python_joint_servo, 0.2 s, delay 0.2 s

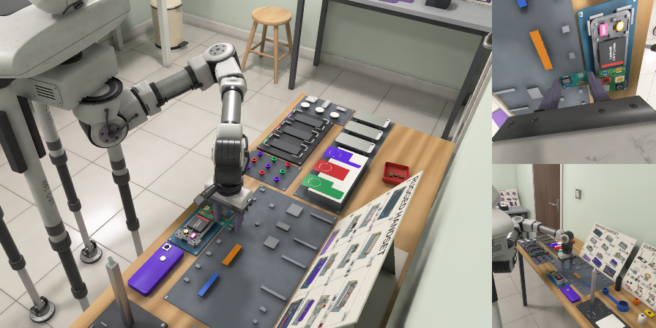R joints -55 106 87 124 75 84 30, 628 -60 51, 0 0 -100, -99 16 0, 49. Torso joints 487. Base. Camera 918 -726 870, -26 71 -65, 93 37 3
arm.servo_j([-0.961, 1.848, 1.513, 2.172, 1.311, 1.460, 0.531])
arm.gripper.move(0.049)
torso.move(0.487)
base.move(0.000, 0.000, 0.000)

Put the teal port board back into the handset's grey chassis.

arm.servo_j([-0.903, 1.879, 1.477, 2.364, 1.283, 1.413, 0.284])
arm.gripper.move(0.039)
